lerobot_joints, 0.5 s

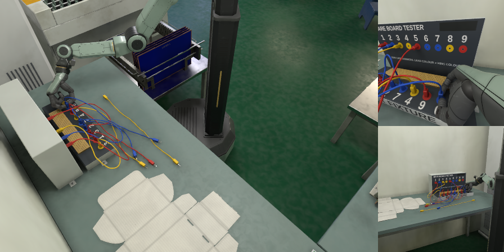R joints -18 32 63 45 -73 -17, 632 376 806, -40 43 -81, 73 68 0, 1, tips 18 41 128, 26 69 130, 8 54 75, -14 52 67. Torso joints 595. Base. Camera 28 1259 1761, 1 -63 -78, -100 -2 0
{"j1.pos": -17.9, "j2.pos": 32.2, "j3.pos": 63.0, "j4.pos": 45.2, "j5.pos": -73.1, "j6.pos": -17.5, "grip.pos": 1, "thumb_x.pos": 18.2, "thumb_y.pos": 41.2, "thumb_z.pos": 127.9, "index_x.pos": 25.6, "index_y.pos": 68.5, "index_z.pos": 130.3, "middle_x.pos": 8.1, "middle_y.pos": 53.9, "middle_z.pos": 75.2, "ring_x.pos": -13.5, "ring_y.pos": 51.5, "ring_z.pos": 67.5, "t1.pos": 595.2, "forward.pos": 0.0, "left.pos": 0.0, "turn_left.pos": 0.0}

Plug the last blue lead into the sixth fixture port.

{"j1.pos": -17.9, "j2.pos": 32.1, "j3.pos": 65.6, "j4.pos": 44.7, "j5.pos": -74.9, "j6.pos": -15.7, "grip.pos": 8, "thumb_x.pos": 17.8, "thumb_y.pos": 35.2, "thumb_z.pos": 128.0, "index_x.pos": 24.6, "index_y.pos": 74.5, "index_z.pos": 130.4, "middle_x.pos": 8.1, "middle_y.pos": 53.4, "middle_z.pos": 76.8, "ring_x.pos": -13.5, "ring_y.pos": 51.0, "ring_z.pos": 68.5, "t1.pos": 595.3, "forward.pos": 0.0, "left.pos": 0.0, "turn_left.pos": 0.0}
